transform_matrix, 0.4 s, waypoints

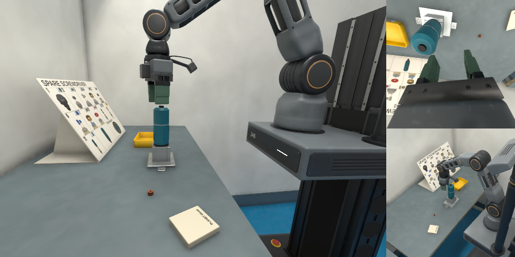R 508 -4 222, -1 0 -100, -37 93 0, 54. Base. Camera 469 522 259, -12 -97 -23, -99 12 4
matrix: -0.928 -0.371 -0.009 0.508 -0.371 0.929 -0.005 -0.004 0.010 -0.001 -1.000 0.222; gripper: 0.054
base: 0.000 0.000 0.000

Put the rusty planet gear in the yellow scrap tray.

matrix: -0.771 -0.636 -0.015 0.512 -0.636 0.771 -0.002 0.057 0.013 0.008 -1.000 0.183; gripper: 0.040
